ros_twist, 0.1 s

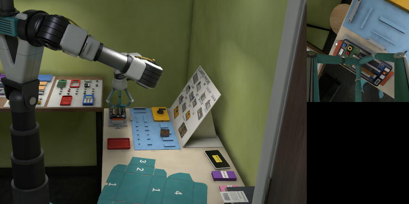R 516 -113 845, 18 13 -97, -75 -62 -22, 0, tips 0 -5 166, 5 4 167, -5 4 168. Base. Camera -912 -1261 1677, 77 50 -39, 56 -82 4

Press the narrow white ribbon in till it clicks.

twist: {linear: {x: 0.028, y: 0.022, z: -0.028}, angular: {x: 0.00, y: 0.00, z: 0.00}}
gripper: {position: 0.000}
thumb: {thumb_x: 0.000, thumb_y: -0.016, thumb_z: 0.016}
index: {index_x: 0.014, index_y: 0.005, index_z: 0.013}
middle: {middle_x: -0.014, middle_y: 0.007, middle_z: 0.015}
cmd_vel: {linear: {x: 0.000, y: 0.000}, angular: {z: 0.00}}
